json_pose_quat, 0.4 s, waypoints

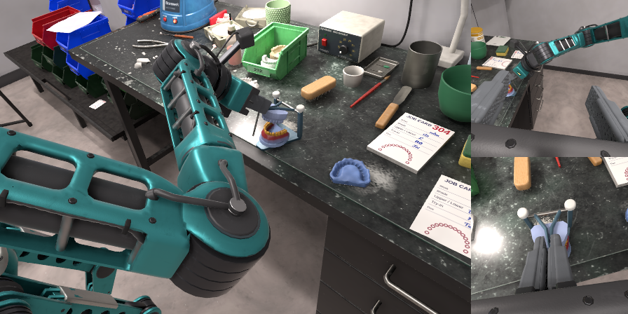R 542 -183 109, 71 -9 -69, -13 -99 0, 6. L 328 116 365, 16 -96 -25, -98 -12 -14, 94. Camera 135 -576 501, 47 57 -68, 70 -70 -10
{"right": {"position": [0.542, -0.183, 0.109], "rotation": [0.026, 0.918, -0.059, 0.391], "gripper": 0.006}, "left": {"position": [0.328, 0.116, 0.365], "rotation": [0.363, 0.564, -0.553, 0.494], "gripper": 0.094}}

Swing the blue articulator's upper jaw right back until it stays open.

{"right": {"position": [0.548, -0.184, 0.123], "rotation": [0.025, 0.911, -0.060, 0.407], "gripper": 0.004}}
